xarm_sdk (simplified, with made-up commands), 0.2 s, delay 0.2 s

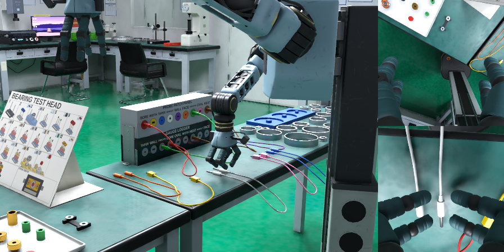R 255 -233 27, -2 1 -100, 43 90 0, 21, tips 19 -18 109, 19 19 109, -19 18 109, -19 -18 109. L 522 227 442, 0 0 -100, 0 -100 0, 112, tips 19 66 131, 19 -66 131, -19 -66 131, -19 66 131. Base. Camera 69 1251 538, 19 -95 -24, -98 -20 0
right.set_servo_cartesian([254.8, -232.9, 27.5, -180.0, -1.1, 154.2])
right.set_gripper_position(160)
right.move_thumb(18.6, -18.4, 109.4)
right.move_index(18.6, 18.9, 109.3)
right.move_middle(-18.6, 18.3, 109.1)
right.move_ring(-18.6, -18.3, 109.2)
left.set_servo_cartesian([521.9, 226.9, 442.2, -180.0, 0.1, 0.1])
left.set_gripper_position(850)
left.move_thumb(18.6, 66.1, 131.0)
left.move_index(18.6, -66.1, 131.0)
left.move_middle(-18.6, -66.1, 131.0)
left.move_ring(-18.6, 66.1, 131.0)
base.move(0.0, 0.0, 0.0)

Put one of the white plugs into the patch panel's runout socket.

right.set_servo_cartesian([252.9, -232.7, -7.6, -179.9, -1.7, 154.6])
right.set_gripper_position(86)
right.move_thumb(18.6, -13.4, 109.4)
right.move_index(18.6, 13.9, 109.3)
right.move_middle(-18.6, 13.3, 109.1)
right.move_ring(-18.6, -13.3, 109.2)
left.set_servo_cartesian([522.0, 226.9, 442.3, -180.0, 0.1, 0.1])
base.move(0.2, -0.1, 0.0)
